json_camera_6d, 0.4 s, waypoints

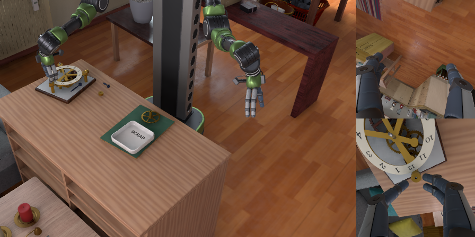R -612 -199 1918, -5 74 67, 64 54 -55, 29, tips 0 -23 145, 12 22 146, -12 23 146. L 309 -39 1585, 11 96 25, 47 -28 84, 126, tips 0 75 145, 12 -74 147, -12 -74 147. Base. Camera 2073, 4 -74 -67
{"right": {"position": [-0.612, -0.199, 1.918], "rotation": [0.766, -0.403, 0.500, 0.641, 0.536, -0.549], "gripper": 0.029, "thumb": [0.000, -0.023, 0.145], "index": [0.012, 0.022, 0.146], "middle": [-0.012, 0.023, 0.146]}, "left": {"position": [0.309, -0.039, 1.585], "rotation": [-0.876, -0.023, 0.482, 0.469, -0.277, 0.839], "gripper": 0.126, "thumb": [0.000, 0.075, 0.145], "index": [0.012, -0.074, 0.147], "middle": [-0.012, -0.074, 0.147]}, "base": [0.000, 0.000, 0.000]}

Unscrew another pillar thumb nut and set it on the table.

{"right": {"position": [-0.614, -0.177, 1.939], "rotation": [0.765, -0.404, 0.502, 0.642, 0.536, -0.548], "gripper": 0.029, "thumb": [0.000, -0.023, 0.145], "index": [0.012, 0.022, 0.146], "middle": [-0.012, 0.022, 0.146]}, "left": {"position": [0.309, -0.039, 1.585], "rotation": [-0.876, -0.024, 0.482, 0.469, -0.277, 0.839], "gripper": 0.126, "thumb": [0.000, 0.075, 0.145], "index": [0.012, -0.074, 0.147], "middle": [-0.012, -0.074, 0.147]}, "base": [0.000, 0.000, 0.000]}
